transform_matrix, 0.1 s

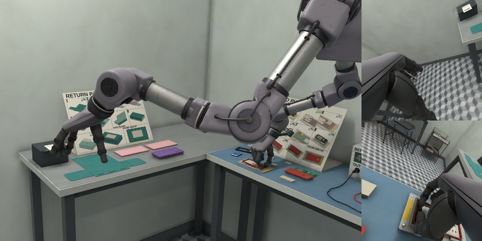R 233 -368 13, -10 6 -99, 63 78 -1, 3, tips 16 33 108, 22 58 110, 5 44 67, -12 42 59, -28 40 53. L 592 425 266, 0 0 -100, -100 0 0, 96, tips 15 12 123, 26 -105 124, 5 -106 125, -16 -106 122, -40 -102 103. Base. Camera 45 1195 607, 34 -91 -25, -93 -36 4
right matrix: -0.773 0.627 -0.096 0.233 0.624 0.779 0.062 -0.368 0.113 -0.012 -0.993 0.013; gripper: 0.003; thumb: 0.016 0.033 0.108; index: 0.022 0.058 0.110; middle: 0.005 0.044 0.067; ring: -0.012 0.042 0.059; little: -0.028 0.040 0.053
left matrix: 0.001 -1.000 0.000 0.592 -1.000 -0.001 0.000 0.425 0.000 0.000 -1.000 0.266; gripper: 0.096; thumb: 0.015 0.012 0.123; index: 0.026 -0.105 0.124; middle: 0.005 -0.106 0.125; ring: -0.016 -0.106 0.122; little: -0.040 -0.102 0.103
base: 0.000 0.000 0.000

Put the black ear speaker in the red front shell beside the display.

right gripper: 0.004; thumb: 0.015 0.033 0.108; index: 0.022 0.059 0.110; middle: 0.005 0.044 0.066; ring: -0.011 0.042 0.059; little: -0.027 0.039 0.054
left matrix: 0.001 -1.000 0.001 0.592 -1.000 -0.001 0.001 0.425 -0.001 -0.001 -1.000 0.266
